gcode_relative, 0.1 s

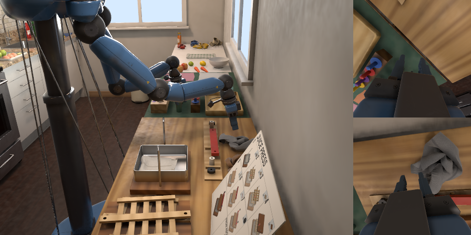R 684 -98 67, 24 -2 -97, -13 -99 -1, 35. L 471 219 92, 17 -3 -98, -92 -35 -15, 39. Base. Camera 232 -1426 709, 12 91 -40, 99 -14 -3

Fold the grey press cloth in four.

T1 G91 G1 X-0.6 Y-0.7 Z0.4 A-0.7 B0.2 C3.2 S34.7
